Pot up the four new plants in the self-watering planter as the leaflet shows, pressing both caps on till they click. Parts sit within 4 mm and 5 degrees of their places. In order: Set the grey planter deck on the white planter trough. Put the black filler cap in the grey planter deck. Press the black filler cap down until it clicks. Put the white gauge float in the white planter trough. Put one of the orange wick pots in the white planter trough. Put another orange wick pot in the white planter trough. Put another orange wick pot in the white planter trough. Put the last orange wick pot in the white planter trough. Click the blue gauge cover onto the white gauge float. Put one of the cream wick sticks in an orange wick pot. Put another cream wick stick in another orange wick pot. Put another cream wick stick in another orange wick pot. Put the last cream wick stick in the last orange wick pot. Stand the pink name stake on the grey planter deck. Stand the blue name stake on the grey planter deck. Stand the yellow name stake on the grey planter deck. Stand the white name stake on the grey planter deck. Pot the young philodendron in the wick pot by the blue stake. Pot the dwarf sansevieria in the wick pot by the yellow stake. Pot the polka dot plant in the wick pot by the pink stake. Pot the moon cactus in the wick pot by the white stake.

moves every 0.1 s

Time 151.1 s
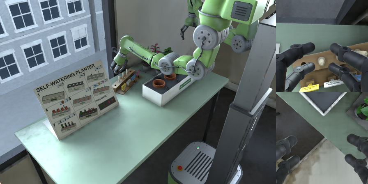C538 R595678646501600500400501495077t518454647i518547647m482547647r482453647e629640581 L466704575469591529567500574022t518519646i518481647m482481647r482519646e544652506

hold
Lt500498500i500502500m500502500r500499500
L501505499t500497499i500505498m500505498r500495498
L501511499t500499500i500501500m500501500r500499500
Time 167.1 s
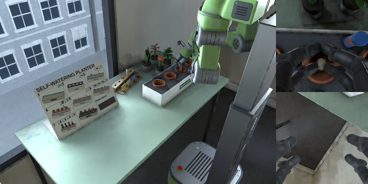C538 R623686653501600500402501521077t518454647i518547647m482547647r482453647e639646581 L572702591469591527567501574000t518505646i518492646m482487646r482511647e582661499

L501518498
L500513498
L500509499
L500504499t500501499i500500499m500503499r500497499
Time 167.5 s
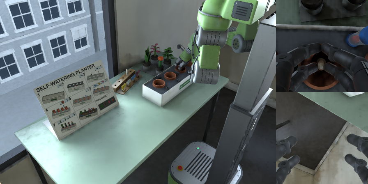C538 R623686653501600500402501521077t518454647i518547647m482547647r482453647e639646581 L573708591469591528567500574000t518505646i518492646m482487646r482511647e582663498

Lt500508500i500495500m500499500r500502500
Lt500512501i500491501m500497500r500505500
Lt500510501m500497500r500505500
hold
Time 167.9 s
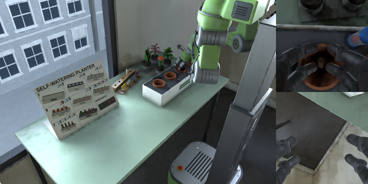C538 R623686653501600500402501521077t518454647i518547647m482547647r482453647e639646581 L573708591469591528567500574017t518517647i518484647m482484646r482515646e582663497

Lt500501500i500499500
hold
Lr500502500
hold
hold
hold
L500500499r500502501
hold
L499500499
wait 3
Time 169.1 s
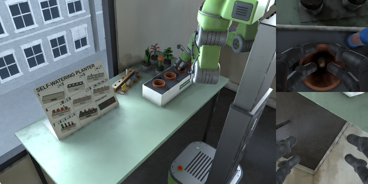C538 R623686653501600500402501521077t518454647i518547647m482547647r482453647e639646581 L572708591469591528567500574018t518517647i518483647m482484646r482517647e582663498

R505499498500502500500 L500493499
R512499497500504500500 L499485499
R524499496501506500500 L495476499r500499500
R534499494500509500500 L489472499t500502500i500497500m500497500r500501500
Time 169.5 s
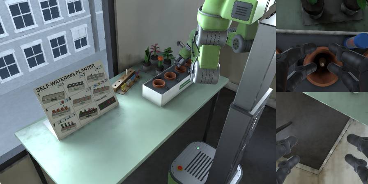C538 R631686652501600500404501528077t518454647i518547647m482547647r482453647e641646579 L571700591469591528567500574018t518517647i518483647m482484646r482517647e582661498

R542499493500512500500 L475478500e494489503
R546499493500513500500 L461488501i500498500
R548499493500513500500 L451495502
R548500493500513500500 L447499502
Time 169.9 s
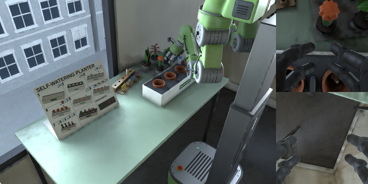C538 R651686650500600500411500546077t518454647i518547647m482547647r482453647e647647576 L553696592470591528567500574022t518519647i518481647m482481646r482519647e578658500

R548499493500514499500 L445500502
R547499493500513499500 L446501502501500501500
R544499493500512499500 L446501502
R538499494500511499500 L446501501
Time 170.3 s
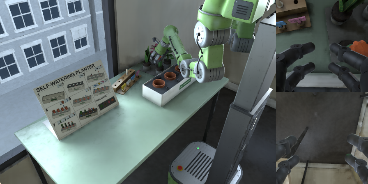C538 R671686647500600500422500563077t518454647i518547647m482547647r482453647e652647575 L529696594469591528567500574022t518519647i518481647m482481646r482519647e572658504

R527499495500508499500 L446500501
R516499496500504499500 L445501502
R507499498500502499500 L445501502
R502499499 L446501502
